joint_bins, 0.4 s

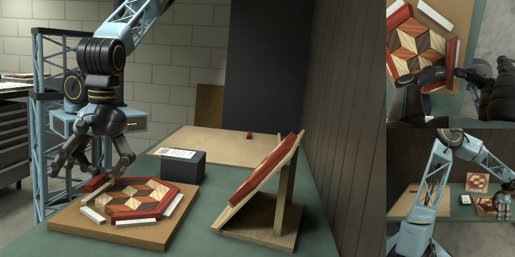R joints -24 44 -59 103 44 60 89, 678 -199 72, -1 0 -100, -79 -62 0, 12, tips 0 -19 158, 30 109 169, 0 16 160, -30 108 169. Torso joints 454. Base. Camera 1388 -508 361, -76 62 -21, 62 78 6

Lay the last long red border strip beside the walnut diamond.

129 130 129 128 130 127 126 0 128 128 128 128 127 128 128 128 128 128 128 128 129 128 128 128
